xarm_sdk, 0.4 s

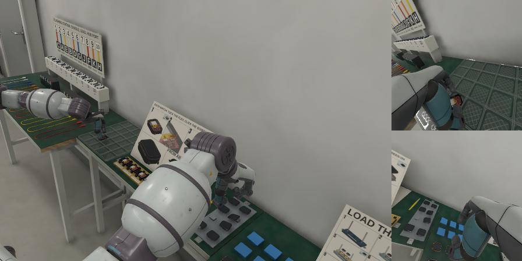R 787 -515 278, 0 1 -100, 100 0 0, 22, tips 24 29 133, 25 87 135, 8 55 93. L 695 418 29, 22 -13 -97, -45 -89 1, 21, tips 24 -29 133, 25 -87 135, 8 -54 93. Base. Camera 303 -979 868, 51 71 -49, 83 -55 8
right.set_servo_cartesian([787.2, -514.5, 278.2, -179.7, -0.6, 90.1])
right.set_gripper_position(155)
right.move_thumb(24.0, 28.8, 133.4)
right.move_index(25.2, 87.3, 135.0)
right.move_middle(8.3, 54.5, 92.9)
left.set_servo_cartesian([695.2, 417.8, 28.7, 179.2, -14.9, -26.4])
left.set_gripper_position(153)
left.move_thumb(24.3, -29.0, 133.2)
left.move_index(25.0, -87.3, 135.2)
left.move_middle(8.3, -54.2, 93.0)
base.move(0.0, 0.0, 0.0)

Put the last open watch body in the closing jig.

right.set_servo_cartesian([787.2, -514.5, 278.1, -179.7, -0.6, 90.1])
right.set_gripper_position(157)
right.move_thumb(24.0, 29.2, 133.1)
right.move_index(25.2, 87.3, 134.9)
right.move_middle(8.3, 53.8, 92.9)
left.set_servo_cartesian([700.8, 427.9, 12.2, 179.2, -14.9, -26.9])
left.set_gripper_position(159)
left.move_thumb(24.4, -28.7, 133.2)
left.move_index(25.0, -88.3, 135.2)
left.move_middle(8.1, -54.5, 93.0)
